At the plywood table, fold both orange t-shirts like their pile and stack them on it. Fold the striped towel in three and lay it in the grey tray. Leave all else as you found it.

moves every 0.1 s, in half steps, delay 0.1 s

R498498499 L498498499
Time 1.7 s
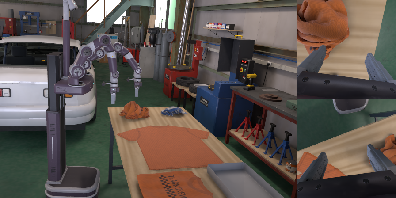C515 R439661792499600500496500600094e418537784 L483665874499600500496500600094e436556868

B501498500
B502493501
B504486503
B507479504
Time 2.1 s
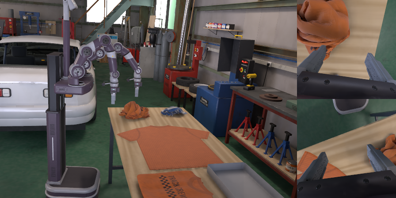C515 R439660791499600499495501600094e419537783 L484665873499600500495500600094e436556867

B509472505
B511466506
B513460507
B515455508
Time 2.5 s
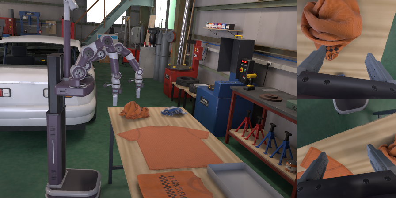C515 R445661779499600499494500600094e423537772 L488665862499600500494500600094e439556856

B517450509
B518445510
B519441510
B520438511
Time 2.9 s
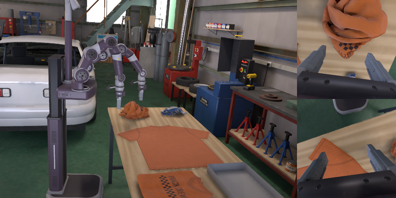C515 R454661759499600499491501600094e433537753 L495665844499600500491500600094e446556837

B521436511
B522434512
B522433512
B522432512
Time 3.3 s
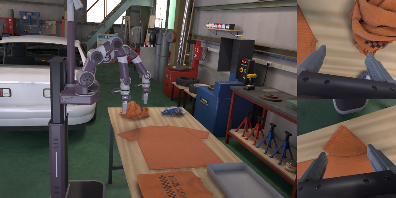C515 R467661735499600500487500599094e445537728 L504665820499600500487500599094e456556813

B522432512
B522434511
B521436511
B520439511
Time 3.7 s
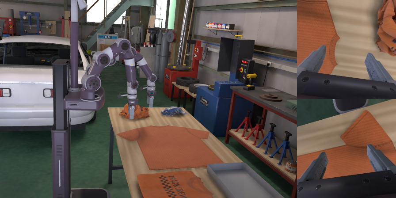C515 R479661712499600500484500599094e460537702 L514665799499600500484500599094e467556787

B520442511
B518446510
B517449509
B515454508
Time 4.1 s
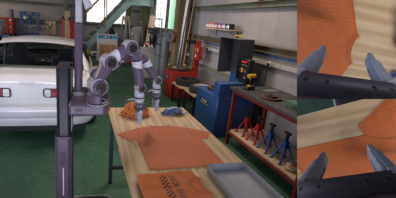C515 R494661689499600500481500598094e473537680 L525665777499600500481499598094e478556766

B513460507
B511467506
B509473505
B506479503
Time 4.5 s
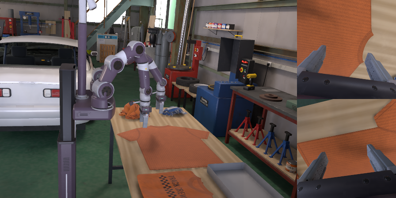C515 R503661675499600500479500598094e483537665 L532664764499600501479499598094e486556751

B504486502
B502493501
hold
hold
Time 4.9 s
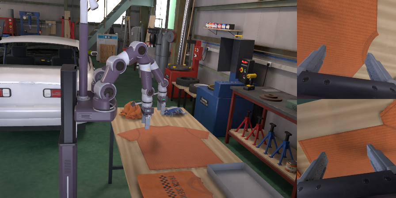C515 R505661671499600500478500598094e486537660 L535665759499600501478499598094e489556745

hold
hold
hold
hold
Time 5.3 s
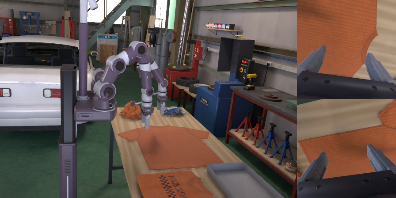C515 R505661672499600499478500598094e486537660 L534665760499600500478500598094e489556745

hold
hold
R500492479 L487494498
R506484455499502498500 L474490497
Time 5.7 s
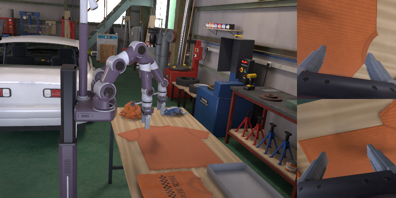C515 R505660671499600499478500598094e486537660 L534665760499600500478500598094e489556745

R508478433501504496500 L465486495501500498500
R508474421501504496500 L459486495
R509472416499506496500 L455486496499500498500
R512472418499506496500 L455486496499500498500
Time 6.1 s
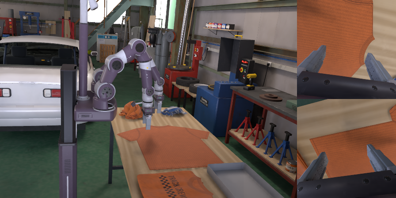C515 R507656656502600500481500598094e485533650 L527662759501600501478500598094e485551745

R513472417499504496500 L455486496
R511472416499504496500 L457484496501500498500
R511472416499504496500 L455484496
R508472414499506496500 L455484496
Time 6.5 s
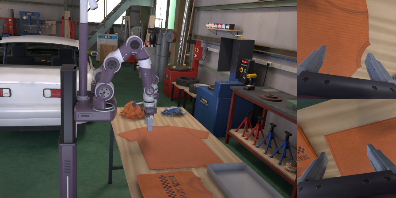C515 R510650639504600501484500599094e481528638 L517659759503600501478500598094e479544745

R508472414497506497500 L456486498500498500500
R511472416497504497500 L456486498499498498500
R511472416499504496500 L457486496501500498500
R509472416499506496500 L455486496
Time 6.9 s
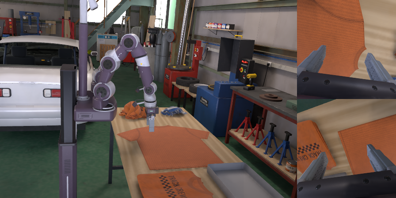C515 R512644621507600501488500599094e477525628 L508656758504600501478500597094e473539745

R511472416497506497500 L455484496499500498500
R509472416497504497500 L456484498
R509472416499504496500 L456486498
R511470416499506496500 L456486498501498498500
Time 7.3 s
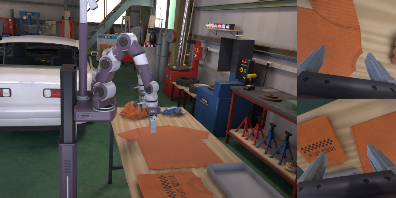C515 R514638603510600501492500600094e473524620 L498653758506600501478500597094e466534744

R511472416 L458486498
R509472416497504497500 L455486496
R509472416499506496500 L455486496500500500500
R510472420499506496500 L458486498501500498500
